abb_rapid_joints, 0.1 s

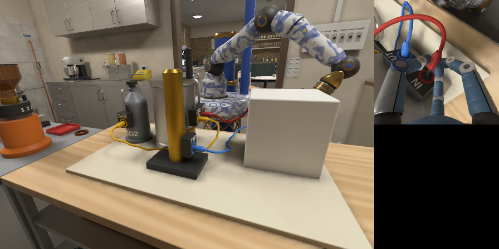R joints -60 53 13 79 -31 82 -6, 307 378 867, 17 -55 -82, 5 83 -55, 9, tips 0 -19 147, 7 7 144, -4 8 144. Torso joints 519. Base. Camera 1049 306 1114, -84 -42 -34, -43 90 -4
MoveAbsJ [-60.1,52.9,13.3,78.9,-30.5,81.8,-5.7], vmax, fine, tool0;
g_MoveTo 9.3;
Set_thumb [0.0,-19.2,147.4];
Set_index [6.8,7.1,144.0];
Set_middle [-3.8,8.0,143.8];
Set_torso [519.1];
Set_base [0.0,0.0,0.0];

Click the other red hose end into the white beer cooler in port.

MoveAbsJ [-59.6,53.4,13.0,77.8,-30.8,82.1,-6.5], vmax, fine, tool0;
g_MoveTo 12.3;
Set_thumb [0.0,7.8,132.4];
Set_index [-14.6,-8.3,126.6];
Set_middle [14.2,-10.9,125.8];
